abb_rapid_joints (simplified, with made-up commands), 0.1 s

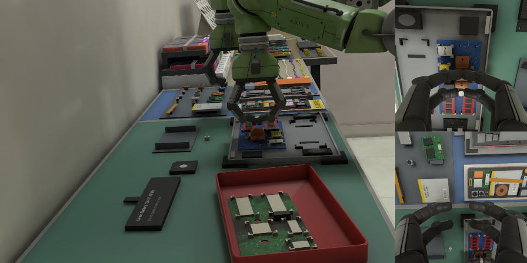R joints -7 -16 64 63 122 145 -51, 481 -153 75, 0 0 -100, -100 1 0, 28, tips 19 -22 131, 18 22 131, -18 22 131, -18 -22 130. L joints -25 -19 54 74 114 147 -37, 421 72 37, 0 13 -99, 100 0 0, 0, tips 18 8 130, 18 -5 130, -18 -11 130, -18 12 131. Torso joints 708. Base. Camera 419 1044 324, 12 -95 -29, -99 -10 -8
T_ROB_R: MoveAbsJ [-6.5,-15.7,64.3,62.9,122.0,145.1,-50.5], v10, fine, tool0;
T_ROB_R: g_MoveTo 27.7;
T_ROB_R: Set_thumb [18.6,-22.2,130.7];
T_ROB_R: Set_index [18.4,21.6,130.5];
T_ROB_R: Set_middle [-18.4,22.4,130.6];
T_ROB_R: Set_ring [-18.4,-22.4,130.5];
T_ROB_L: MoveAbsJ [-24.9,-18.5,54.3,73.5,113.6,146.7,-36.9], v10, fine, tool0;
T_ROB_L: g_MoveTo 0.0;
T_ROB_L: Set_thumb [18.4,7.8,130.0];
T_ROB_L: Set_index [18.4,-5.3,129.9];
T_ROB_L: Set_middle [-18.4,-10.9,130.5];
T_ROB_L: Set_ring [-18.4,12.5,130.6];
Set_torso [708.4];
Set_base [0.0,0.0,0.0];

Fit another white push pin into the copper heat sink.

T_ROB_R: g_MoveTo 27.4;
T_ROB_R: Set_thumb [18.5,-22.1,130.7];
T_ROB_R: Set_index [18.4,21.9,130.1];
T_ROB_R: Set_middle [-18.4,22.2,130.5];
T_ROB_R: Set_ring [-18.4,-22.2,130.4];
T_ROB_L: MoveAbsJ [-24.8,-18.2,53.1,73.9,114.5,145.6,-36.2], v50, fine, tool0;
T_ROB_L: g_MoveTo 0.5;
T_ROB_L: Set_thumb [18.4,6.9,129.8];
T_ROB_L: Set_index [18.4,-3.4,128.8];
T_ROB_L: Set_middle [-18.4,-8.2,129.3];
T_ROB_L: Set_ring [-18.4,9.4,129.3];
Set_base [0.1,-0.1,0.0];
